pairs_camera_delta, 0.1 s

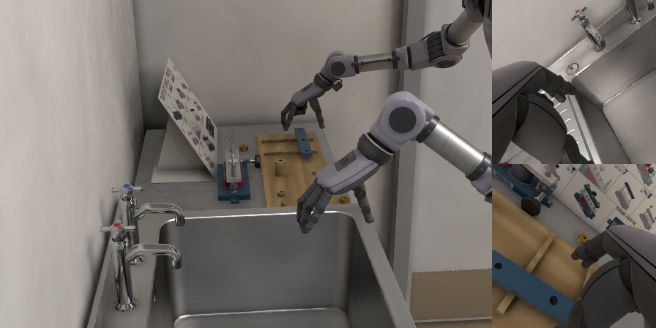R 181 -121 2369, 1 92 40, -100 3 -3, 96, tips 15 -11 123, 26 104 125, 5 103 125, -11 40 66, -27 38 59. L 162 97 1342, 3 92 40, 100 -4 3, 96, tips 15 12 123, 26 -105 124, 5 -106 125, -16 -106 122, -40 -102 103. Base. Camera 923, -3 -92 -40

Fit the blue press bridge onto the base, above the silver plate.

R: position x=+0 y=+0 z=+0 thumb thumb_x=+0 thumb_y=-1 thumb_z=+0 index index_x=+0 index_y=+1 index_z=+0 middle middle_x=+0 middle_y=+4 middle_z=+0 ring ring_x=+0 ring_y=+0 ring_z=-1 little little_x=+0 little_y=+0 little_z=+0
